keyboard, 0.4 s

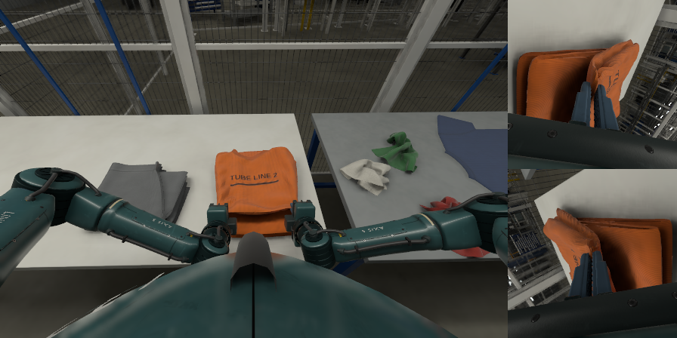R 124 529 315, -3 58 82, 1 82 -58, 3. L -91 528 304, -2 58 81, -2 -81 58, 7. Base. Head 0 48. Camera 1422, 0 74 67, 100 0 0

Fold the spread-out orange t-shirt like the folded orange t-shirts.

R> f11 s16 x3 L> d1 f11 s16 x3
